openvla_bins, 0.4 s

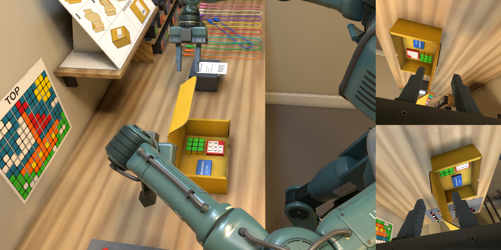R 0 -177 977, -3 98 21, 98 7 -21, 45. L -66 79 720, 14 20 97, -99 -5 15, 45. Base. Camera 1553, -6 -72 -69

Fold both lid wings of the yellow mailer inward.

120 131 128 123 115 123 103 128 128 128 128 128 128 104 128 128 128
